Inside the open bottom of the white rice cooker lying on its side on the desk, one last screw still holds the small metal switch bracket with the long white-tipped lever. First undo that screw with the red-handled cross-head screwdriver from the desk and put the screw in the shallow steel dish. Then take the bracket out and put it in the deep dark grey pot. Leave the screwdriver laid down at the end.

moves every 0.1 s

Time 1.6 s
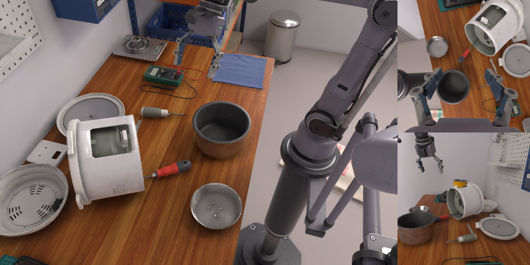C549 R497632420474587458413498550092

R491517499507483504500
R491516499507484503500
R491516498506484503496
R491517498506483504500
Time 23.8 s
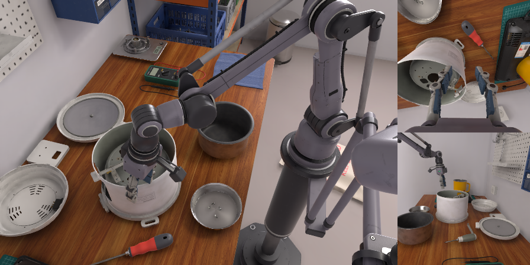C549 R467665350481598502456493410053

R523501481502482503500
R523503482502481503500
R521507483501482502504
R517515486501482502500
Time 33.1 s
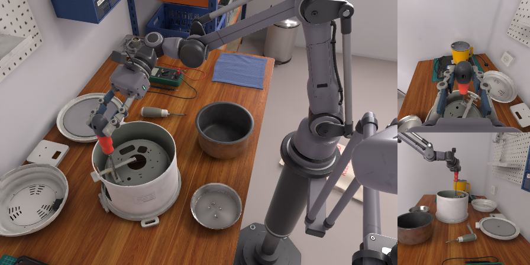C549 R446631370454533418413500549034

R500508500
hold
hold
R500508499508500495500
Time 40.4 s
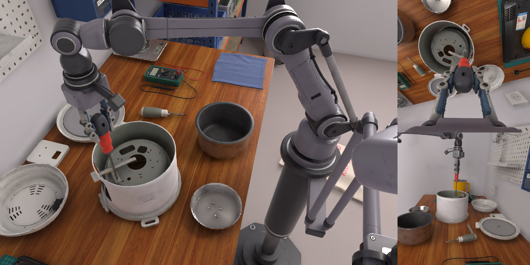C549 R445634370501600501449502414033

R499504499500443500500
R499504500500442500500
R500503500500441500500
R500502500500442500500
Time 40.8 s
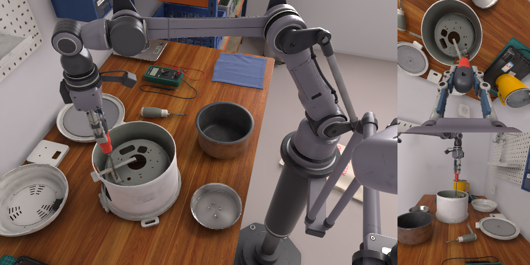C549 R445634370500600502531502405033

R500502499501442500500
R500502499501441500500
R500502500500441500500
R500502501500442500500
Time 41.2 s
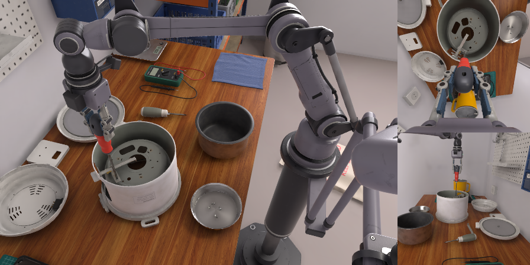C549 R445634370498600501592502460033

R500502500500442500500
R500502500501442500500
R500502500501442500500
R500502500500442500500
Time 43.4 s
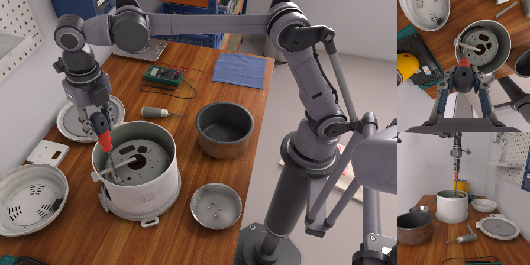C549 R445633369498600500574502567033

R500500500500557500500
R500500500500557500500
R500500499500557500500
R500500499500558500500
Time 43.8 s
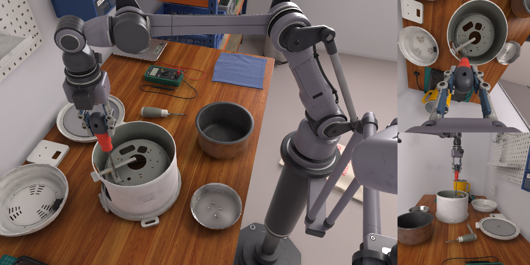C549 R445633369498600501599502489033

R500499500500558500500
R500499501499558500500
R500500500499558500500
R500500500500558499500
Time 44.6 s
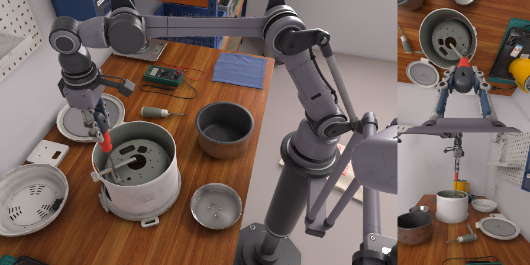C549 R445633369501600502474502403033

R500500500500559500500
R500499500500560500500
R500499500499561500500
R500500500499561500500
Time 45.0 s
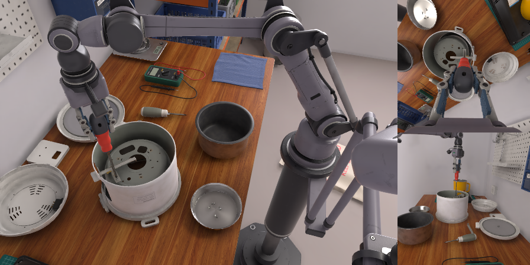C549 R445633369502600500409502459033

R500500500500560500500
R500500501500560499500
R500499501500559500500
R500499500500558500500
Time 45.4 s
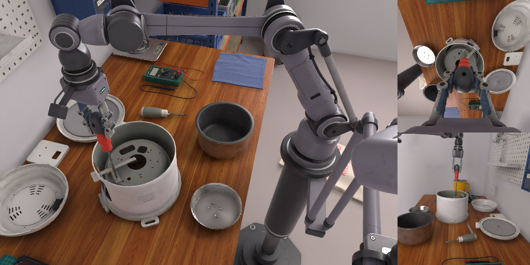C549 R445633370502600499410502545033

R500500499500558500500
R500501500500553500500
R500504500500534500500
R500506500500509500500
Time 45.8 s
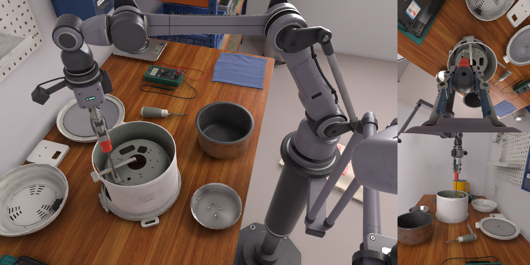C549 R445634369500600498462502592033

R500505500500478500500
R500502500500455500500
R500502500500444500500
R500502500500441500500
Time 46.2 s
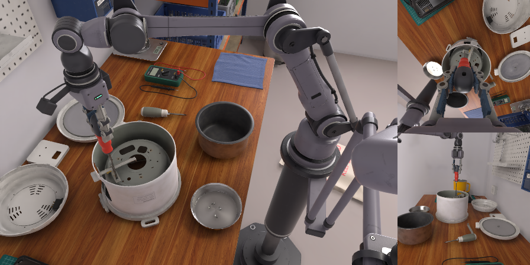C549 R445634369501600498421502561033

R500502500500439500500
R500502500500439500500
R500502500500439500500
R499502499500438500500
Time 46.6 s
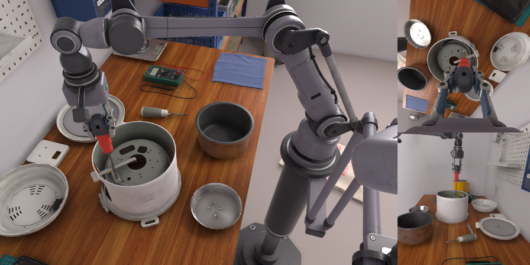C549 R445634370502600500403502477033

R499502499500439500500
R500502499500438500500
R500502500500439500500
R500502499500440500500
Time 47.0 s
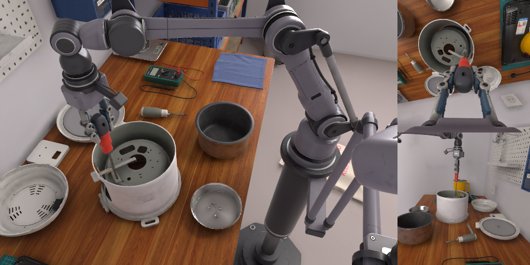C549 R445634369501600502456502410033

R500502499500440500500
R500502499500440500500
R500502500500441500500
R500502500500441500500
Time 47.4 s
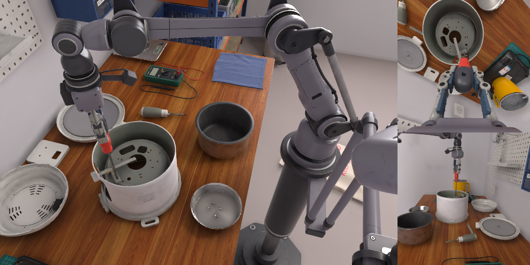C549 R445634369499600503539503408033

R500502499500441500500
R500502499500442500500
R500502499500441500500
R500502500500441500500
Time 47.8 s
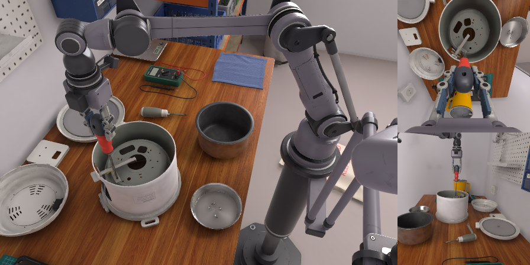C549 R445634369498600502595503469033

R500502500500440500500
R500502500500441500500
R500502500500442500500
R500502500500442500500
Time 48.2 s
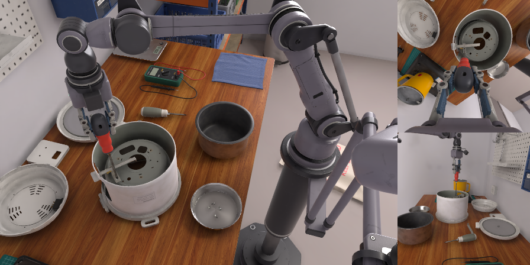C549 R445634370497600500585503552033

R500502500500441500500
R499502500500440500500
R499502500500445500500
R500499500500465500500
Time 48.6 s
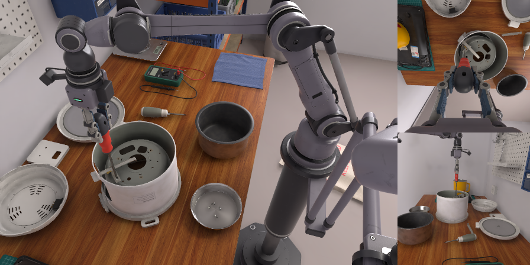C549 R445634370499600498518502598033

R500495500500487500500
R502495500
R503497499
R503498499
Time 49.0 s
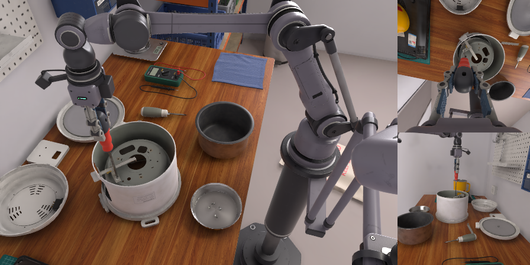C549 R446633369499600498507502600033

hold
hold
hold
hold
R498500501500523500500
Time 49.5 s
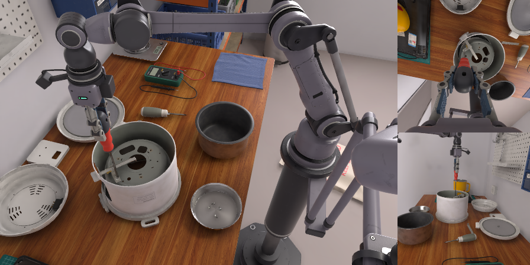C549 R446632369499600498511502599033

R497501501500547499500
R497501500500557499500
R499500500500557500500
R500499500500558500500
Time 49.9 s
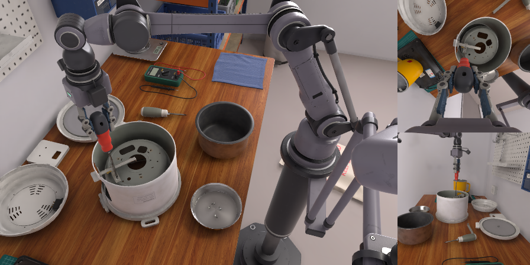C549 R445633370498600499581502559033

R500500500500558500500
R500500500500557500500
R500500500500557500500
R500499499500558499500
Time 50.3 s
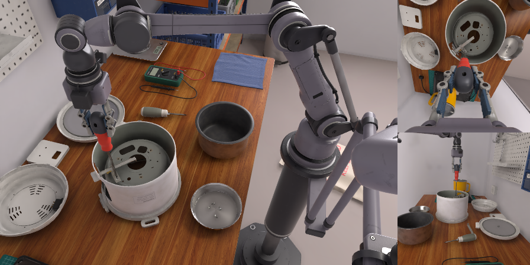C549 R445633370498600501598503478033

R500499499500558499500
R500500500500558500500
R500500500500558500500
R500500500500558499500
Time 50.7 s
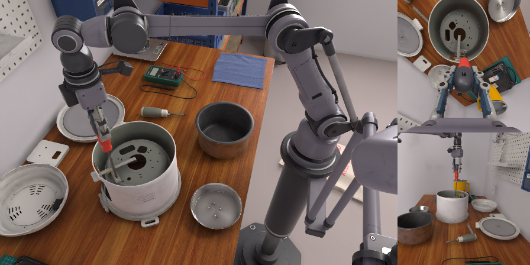C549 R445632369500600503547502412033

R500500500500558499500
R500500500500557500500
R500500500500558500500
R500500501500558500500
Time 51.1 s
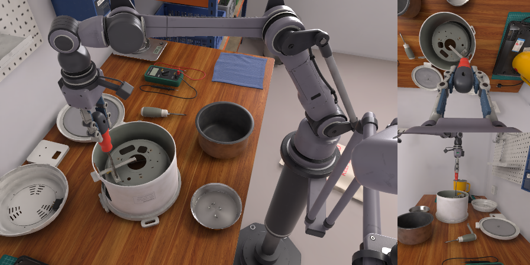C549 R445633369502600502464503407033

R500499501500559500500
R500499500500560500500
R500500500500560500500
R500500500500561500500
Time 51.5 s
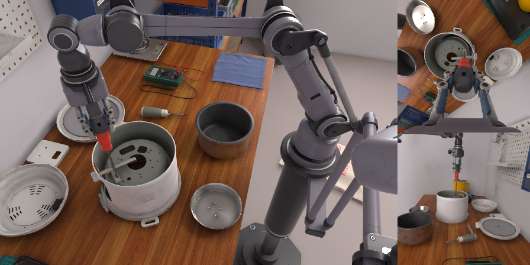C549 R445633370502600500405502469033

R500500500500561500500
R500499500500560500500
R500499500500559500500
R500500500500559500500
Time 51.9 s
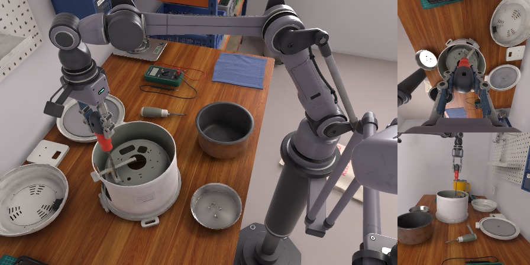C549 R445632369502600499416502554033

R500500500500558500500
R500500500500554500500
R500504500500534500500
R500507500500509500500
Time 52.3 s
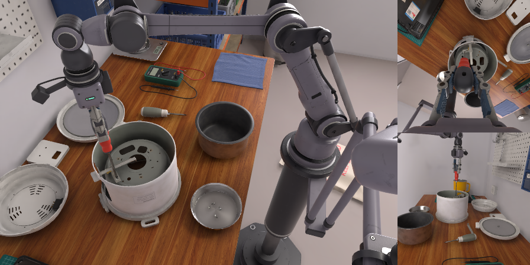C549 R445634369500600498462502593033

R500505500500479500500
R500503500500455500500
R500503500500444500500
R500503500500441500500
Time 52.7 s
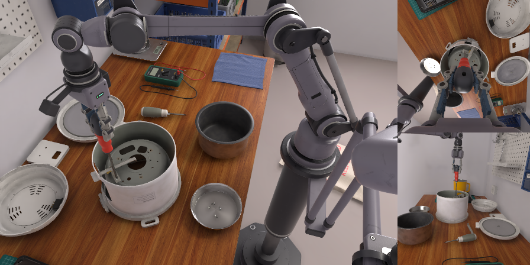C549 R445634370501600498415502552033

R500503500500439500500
R500503500500438500500
R500503499500439499500
R499503499501438499500
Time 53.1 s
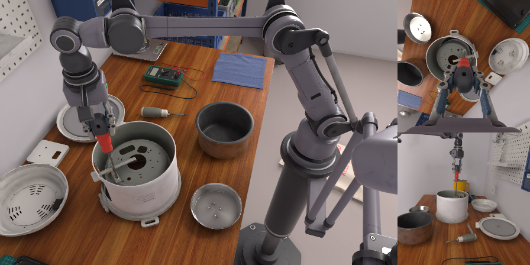C549 R445634369502600500406502466033

R500503499500438500500
R500503500500439500500
R500503500500439500500
R500503499500440499500
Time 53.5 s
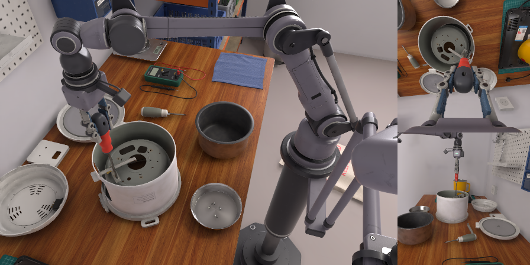C549 R445634370501600502467502406033

R500503499501441500500
R500503499501441500500
R500503500500441499500
R500503500500442499500
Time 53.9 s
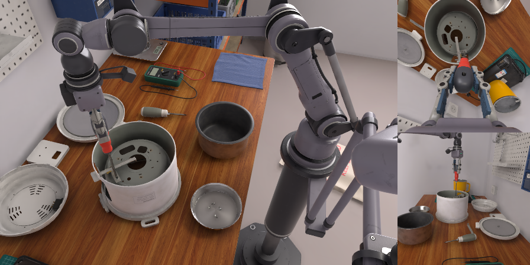C549 R445634370499600502549502413033

R500502500500441500500
R500502500500441500500
R500502500500441500500
R500502499500441500500
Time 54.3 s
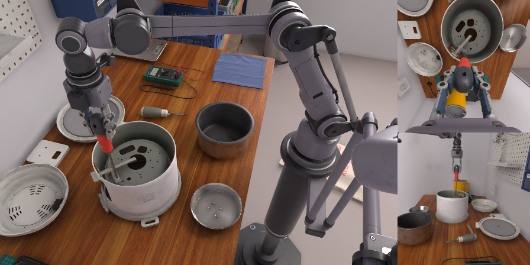C549 R445634370498600501598503480033

R500502499501441500500
R500502500500441500500
R500502500500441500500
R500502500500441500500
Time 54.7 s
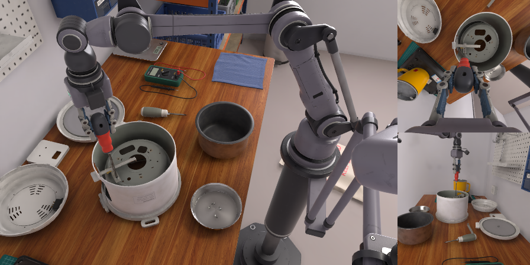C549 R445634370497600499579503561033

R500502499500442500500
R500502500500442500500
R500502500500445500500
R500499500500464499500
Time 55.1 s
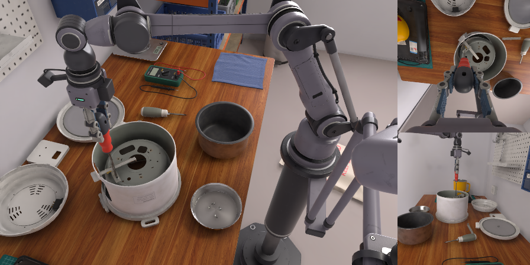C549 R445634370499600498512502599033

R500496500500486499500
R502495500
R503496500
hold
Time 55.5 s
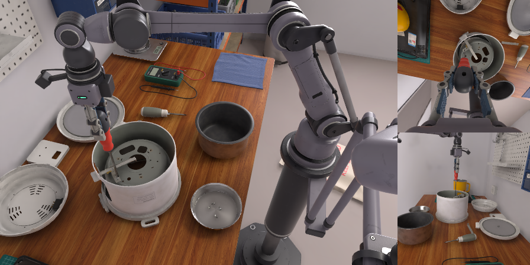C549 R446632370499600498507502600033

R501499499
hold
hold
hold
R498500500500524500500
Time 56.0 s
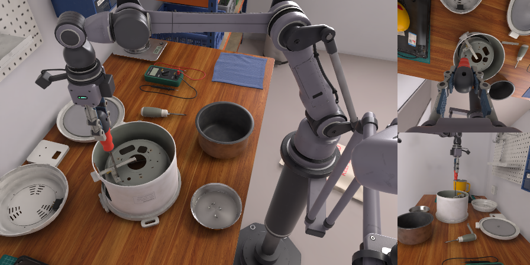C549 R446632369500600498507502600033

R497501500501548500500
R497501500501557500500
R499500500500557500500
R500500500500557500500
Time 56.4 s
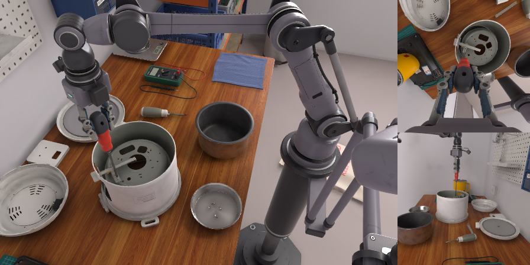C549 R445632369498600499574502567033

R500500500500557500500
R500499500500558500500
R500499500500557500500
R500500500500557500500
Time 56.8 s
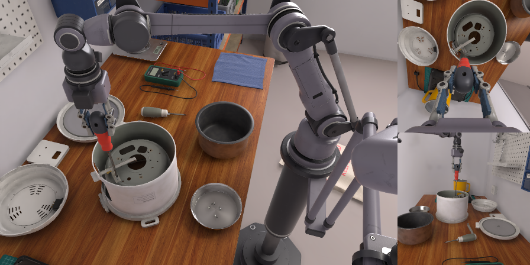C549 R445632369498600501599502489033

R500500500500558499500
R500500500500558499500
R500500500500558500500
R500500500500558500500
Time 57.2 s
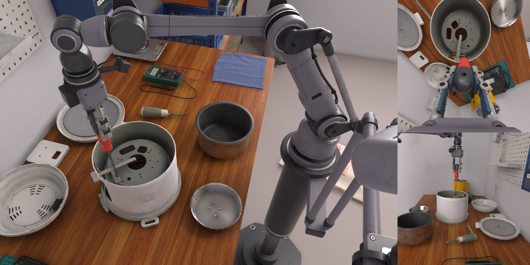C549 R445632369500600502557502418033

R500499500500558500500
R500499500500558500500
R500500500500557500500
R500500500500558500500
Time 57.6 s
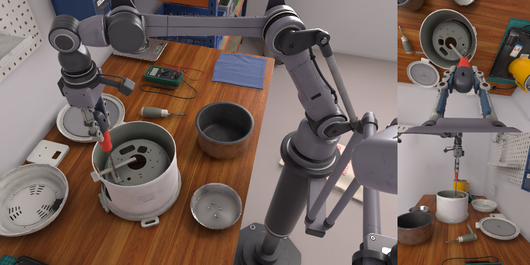C549 R445632369501600502475502403033

R500500500500559500500
R500500500499560500500
R500499500499560500500
R500499500500561500500
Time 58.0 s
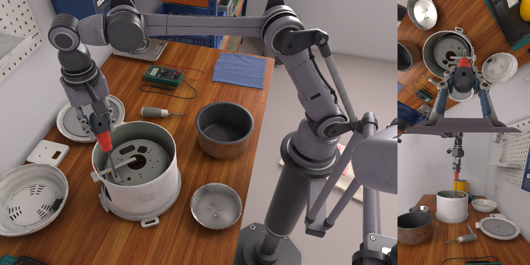C549 R445632369502600500409502458033

R500500500500560499500
R500500500500558500500
R500500501500558500500
R500499500500557500500
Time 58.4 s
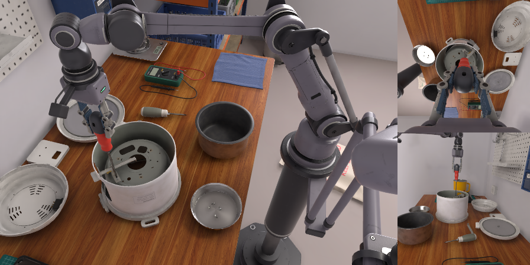C549 R445632369501600499410502543033

R500499500500557500500
R500500500500555500500
R500504500500537500500
R500507500500512500500
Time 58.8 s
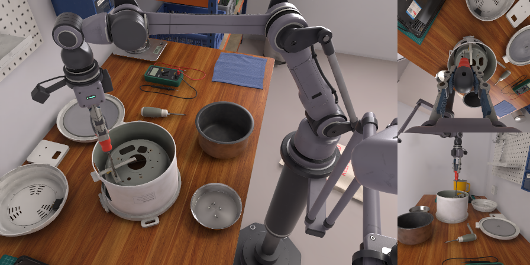C549 R445633369500600498461502592033

R500505500500481500500
R500503500500456500500
R500503500500444500500
R500503500500442500500
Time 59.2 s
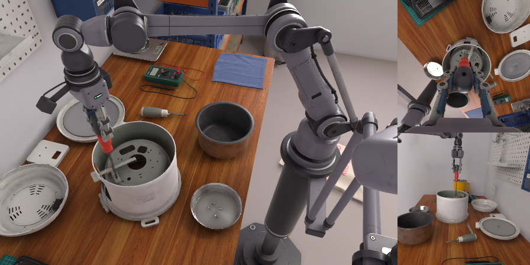C549 R445634369501600498422502562033

R500503500500441500500
R500503500500441500500
R500503500500440500500
R499503499500439500500
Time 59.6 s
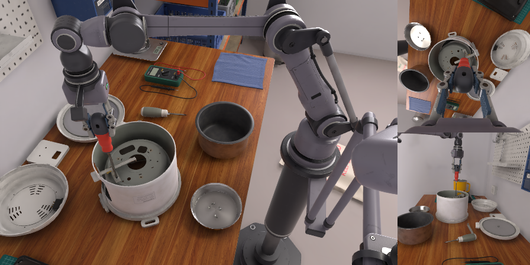C549 R445633370501600500402501481033

R499503499500439500500
R500503499500439500500
R500503500500439500500
R500503499500440500500
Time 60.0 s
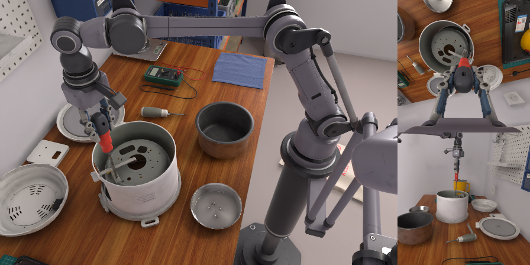C549 R445633370501600501452502412033

R499503499500440499500
R500503499500440499500
R500503499500442500500
R500503499500442500500
